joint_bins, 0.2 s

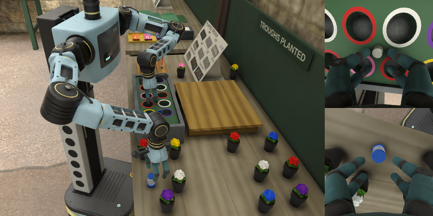R joints 98 67 -124 107 -96 63 91, 425 -329 74, 0 0 -100, -63 78 0, 48, tips 19 -33 131, 19 32 131, -19 32 131, -19 -32 131. L joints 73 30 -98 133 -114 96 39, 274 79 113, 5 14 -99, 43 -90 -11, 31, tips 18 23 131, 19 -23 131, -19 -23 131, -19 24 131. Torso joints 745. Base. Camera 620 -992 862, -21 78 -59, 96 28 2

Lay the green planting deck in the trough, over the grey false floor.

128 128 128 128 128 128 128 111 128 128 128 128 128 128 128 128 128 128 128 128 130 128 131 129 131 130 128 68 129 128 128 128 128 128 128 128 128 128 128 128 128 128 128 128
